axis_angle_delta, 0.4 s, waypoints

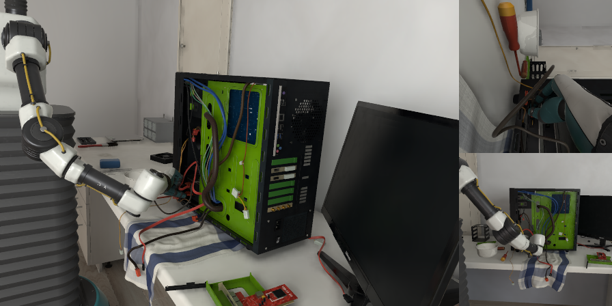R 442 -391 795, 81 14 -56, 4 96 29, 0, tips 14 38 126, 16 52 126, 6 45 63, -11 43 56, -22 42 51. Camera -16 -1414 1188, 52 83 -21, 85 -52 6

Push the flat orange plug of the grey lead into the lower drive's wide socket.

position: 0.6 0.1 0.1; rotation: 0.34 -0.93 -0.10 0.2; thumb: 0.1 1.4 -0.5; index: 0.2 -1.2 -0.5; middle: 0.0 -0.1 0.0; ring: 0.0 0.0 0.0; little: 0.1 0.0 0.0
